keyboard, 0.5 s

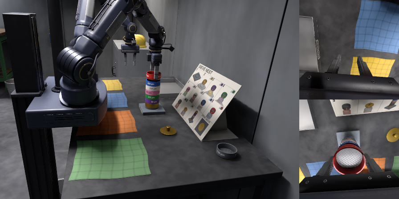R 41 336 1218, 0 100 0, 23 0 -97, 79. L -111 341 1470, 0 100 -1, -97 0 -23, 44. Base. Camera 552, 2 37 93, 100 -5 0

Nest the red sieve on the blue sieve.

R> f8 x24
